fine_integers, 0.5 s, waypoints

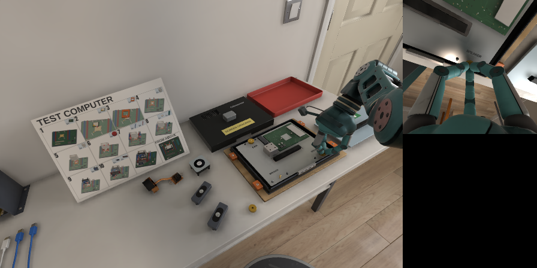R 412 34 51, 1 -1 -100, 68 -74 1, 4, tips 0 -11 153, 8 5 152, -10 6 153. Base. Camera -114 183 559, 65 36 -67, 37 -92 -13
41162,3406,5097,29209,11364,63,433,0,-1089,15299,780,450,15176,-996,575,15299,0,0,0

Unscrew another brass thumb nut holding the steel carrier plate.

40958,3533,5490,30573,7268,-14,3486,0,-2265,15221,2812,1658,15370,-1995,1174,15226,-5,0,1
